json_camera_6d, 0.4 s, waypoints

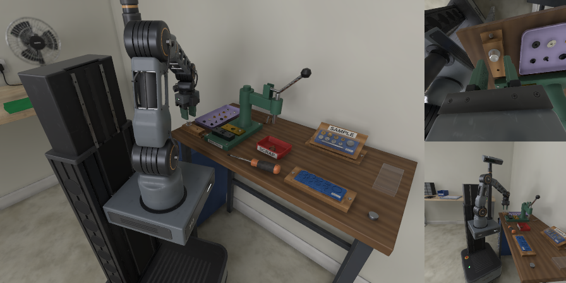R -105 -119 1007, 1 85 52, 69 -39 62, 33. Base. Camera 1345, -1 -85 -53
{"arm": {"position": [-0.105, -0.119, 1.007], "rotation": [-0.728, -0.354, 0.587, 0.686, -0.388, 0.616], "gripper": 0.033}, "base": [0.000, 0.000, 0.000]}

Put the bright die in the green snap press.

{"arm": {"position": [-0.107, -0.109, 1.013], "rotation": [-0.728, -0.358, 0.585, 0.686, -0.388, 0.615], "gripper": 0.033}, "base": [0.000, 0.000, 0.000]}
